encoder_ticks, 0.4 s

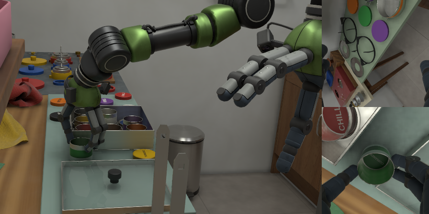R joints -13 8 72 -38 -60 -109, 542 -177 58, 1 0 -100, -72 70 0, 45, tips 0 -32 145, 12 30 147, -12 30 146. L joints 26 -23 138 0 -110 0, 369 360 286, 62 31 -72, -65 -31 -69, 126, tips 0 75 145, 12 -74 147, -12 -74 147. Torso joints 826. Base. Camera 600 806 457, -23 -93 -30, -97 22 7
1904,2138,2862,1615,1360,804,45,0,-32,145,12,30,147,-12,30,146,2340,1786,3614,2045,791,2049,126,0,75,145,12,-74,147,-12,-74,147,826,0,0,2048

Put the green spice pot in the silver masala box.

1909,2113,2979,1644,1289,738,29,0,-21,143,12,21,145,-12,23,145,2340,1785,3614,2045,791,2049,126,0,75,145,12,-74,147,-12,-74,147,826,0,0,2048
